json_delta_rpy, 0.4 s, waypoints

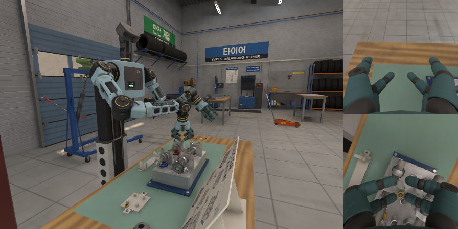R 463 -36 148, -13 31 -94, 92 39 0, 14, tips 19 -15 109, 19 15 109, -19 15 109, -19 -15 110. L 592 203 245, 70 3 -71, 2 -100 -2, 112, tips 19 66 131, 19 -66 131, -19 -22 132, -19 23 131. Base. Camera 806 -949 463, -40 90 -17, 91 41 -1

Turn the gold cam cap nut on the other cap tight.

{"right": {"position": {"x": -14.6, "y": -19.1, "z": 0.6}, "rotation": {"roll": 0.2, "pitch": 0.0, "yaw": 63.5}, "grip": 0.12, "thumb": {"thumb_x": 0.0, "thumb_y": 0.8, "thumb_z": 0.0}, "index": {"index_x": 0.0, "index_y": -0.6, "index_z": -0.1}, "middle": {"middle_x": 0.0, "middle_y": -0.1, "middle_z": 0.0}, "ring": {"ring_x": 0.0, "ring_y": 0.4, "ring_z": -0.1}}, "left": {"position": {"x": 0.0, "y": 0.2, "z": -0.1}, "rotation": {"roll": 0.0, "pitch": -0.1, "yaw": 0.0}, "thumb": {"thumb_x": -0.1, "thumb_y": -0.3, "thumb_z": -0.7}, "index": {"index_x": 0.0, "index_y": 0.1, "index_z": 0.1}, "middle": {"middle_x": 0.0, "middle_y": -0.2, "middle_z": 0.0}, "ring": {"ring_x": 0.0, "ring_y": 0.1, "ring_z": -0.1}}}
